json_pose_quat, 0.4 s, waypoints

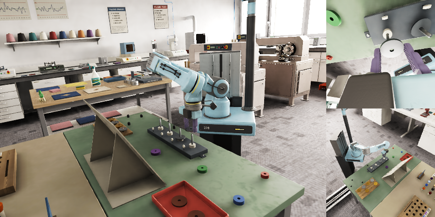R 537 -48 112, 0 0 -100, -64 -76 0, 47. Base. Camera 1408 132 481, -90 -32 -29, -31 95 -8
{"arm": {"position": [0.537, -0.048, 0.112], "rotation": [0.002, 0.939, -0.343, 0.000], "gripper": 0.047}, "base": [0.000, 0.000, 0.000]}

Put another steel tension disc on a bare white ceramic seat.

{"arm": {"position": [0.537, -0.046, 0.096], "gripper": 0.039}}
